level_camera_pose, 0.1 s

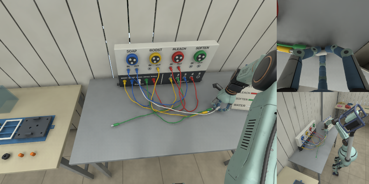R 507 660 451, 1 100 0, 100 -1 -8, 15, tips 0 -14 145, 14 7 145, -16 8 146. Base. Head -6 49. Camera 676, 0 75 66, 100 0 0
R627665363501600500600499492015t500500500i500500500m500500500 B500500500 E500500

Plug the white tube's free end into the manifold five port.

R627665363501600500600499492000t500505498i491499497m513494494
